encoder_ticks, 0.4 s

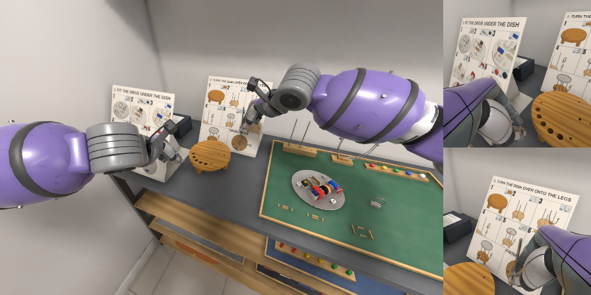R joints 116 43 -79 103 59 -65 82, 612 -71 166, 9 42 -90, 99 -16 2, 0, tips 15 41 124, 16 55 125, 6 45 65, -10 42 58. L joints 109 56 -82 133 40 -83 121, 512 129 118, 27 -41 -87, -84 -55 0, 0, tips 15 -38 124, 16 -55 125, 6 -43 74, -10 -40 66. Torso joints 386. Base. Head 0 39. Camera 186 0 426, 78 0 -63, 0 -100 0
3370,2532,1151,3219,2724,1309,2981,0,15,41,124,16,55,125,6,45,65,-10,42,58,3287,2688,1117,3564,2504,1107,3430,0,15,-38,124,16,-55,125,6,-43,74,-10,-40,66,386,0,0,2048,2048,2492

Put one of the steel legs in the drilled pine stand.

3354,2317,1154,2991,2888,1436,2634,0,16,48,122,17,47,123,6,44,65,-10,42,58,3286,2689,1117,3564,2504,1108,3430,0,15,-38,124,16,-56,125,6,-44,74,-10,-40,66,386,0,0,2048,2049,2492
